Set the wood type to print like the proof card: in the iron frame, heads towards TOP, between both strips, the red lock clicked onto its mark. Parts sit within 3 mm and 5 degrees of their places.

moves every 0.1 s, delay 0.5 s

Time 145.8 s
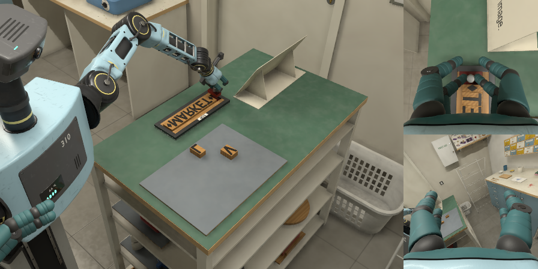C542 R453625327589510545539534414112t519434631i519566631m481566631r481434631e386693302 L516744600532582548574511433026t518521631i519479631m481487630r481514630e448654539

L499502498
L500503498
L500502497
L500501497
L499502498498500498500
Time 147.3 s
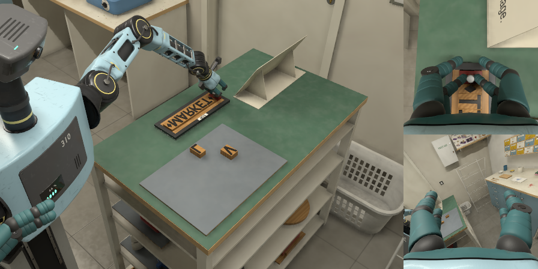C542 R453624327589510545539534414112t519434631i519566631m481566631r481434631e386693302 L516750599536583543574502433026t518521631i519479631m481487630r481513630e449656539

L499509500499500500500
L499507499
L499505499
L499501499
L499497499
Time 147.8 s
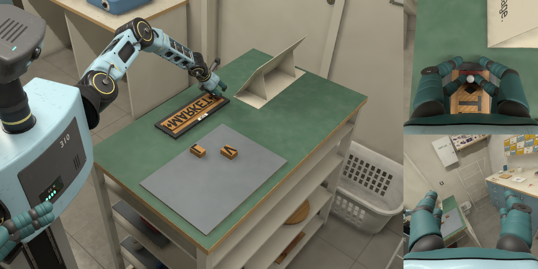C542 R453625326589510545539534414112t519434631i519566631m481566631r481434631e386693302 L516751599537582542574501433026t518521631i519479631m481487629r481513629e450658539

L499495499
L498494499
L498494498
L498494498
hold
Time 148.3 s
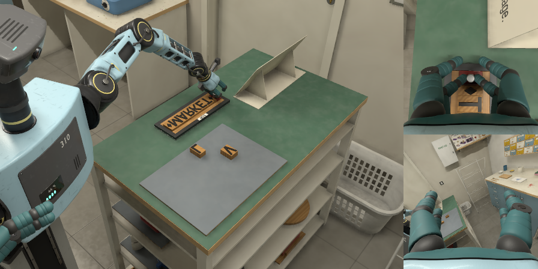C542 R453625326589510545539534414112t519434631i519566631m481566631r481434631e386693302 L516752600538583542574500433026t518521631i519479631m481487629r481513629e450658539

hold
L498496498m500511495r500489495
Lm500504499r500496499
L498497498t500501500i500499500m500499500r500501500
L498498498t500504500i500496500m500497500r500503500
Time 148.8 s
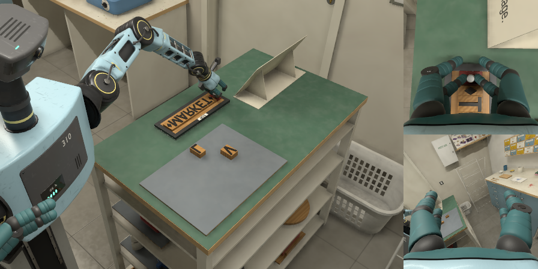C542 R453624327589510545539534414112t519434631i519566631m481566631r481434631e386693302 L516751600537583542574500433026t518521631i519479631m481487630r481514630e449657539

Lt500506500i500494500m500495500r500505500
L499499499t500516500i500484500m500478500r500521500
L499493500t500515500i500485500m500478501r500522501
L499483500e489493502
L497468498
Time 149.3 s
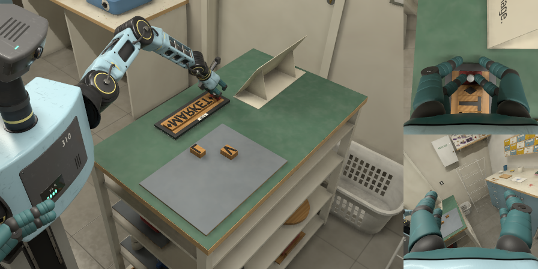C542 R453624327589510545539534414112t519434631i519566631m481566631r481434631e386693302 L516750599538583542574500433027t518522631i519479631m481485630r481515630e449657539

L496453495m500496500r500504500
L492439489r500502500
L487432483
L482436475r500501500e458459493
L479445469
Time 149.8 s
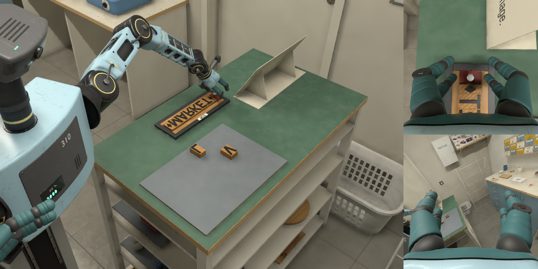C542 R453625327589510545539534414112t519434631i519566631m481566631r481434631e386693302 L516748599537583542574500433060t518539631i519463631m481464631r481536631e448656539

L479461468
L481475471
L486487479
L491495486
hold
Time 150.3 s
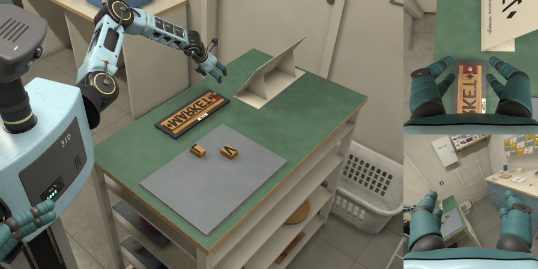C542 R453624327589510545539534414112t519434631i519566631m481566631r481434631e386693302 L512726594537583542575500433062t518539631i519461631m481461631r481538631e436643538

L497500497
hold
hold
hold
hold
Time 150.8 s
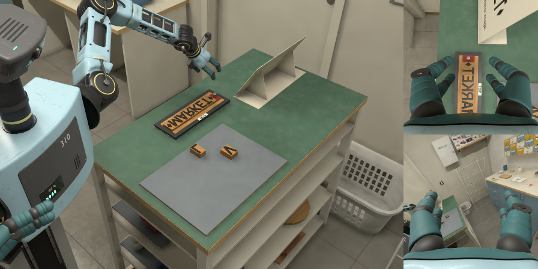C542 R453625326589510545539534414112t519434631i519566631m481566631r481434631e386693302 L506717585538583542574500433062t518539631i519461631m481461631r481539631e426633535

hold
hold
hold
hold
hold
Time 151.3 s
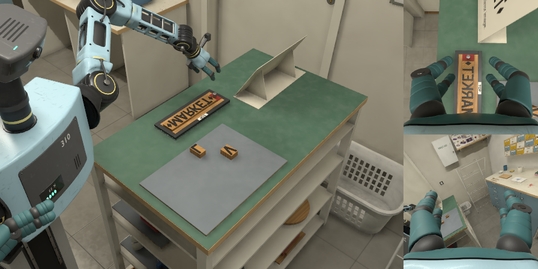C542 R453625327589510545539534414112t519434631i519566631m481566631r481434631e386693302 L506717585537583542574500433062t518539631i519461631m481461631r481539631e425633534

hold
hold
hold
hold
hold
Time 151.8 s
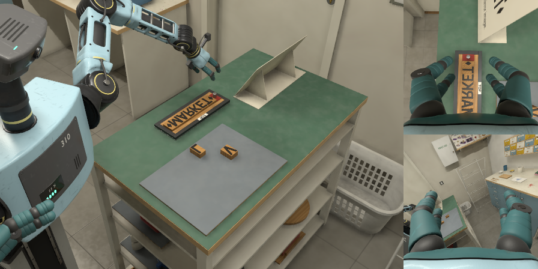C542 R453625327589510545539534414112t519434631i519566631m481566631r481434631e386693302 L506717585537583542574500433062t518539631i519461631m481461631r481539631e425633534

done
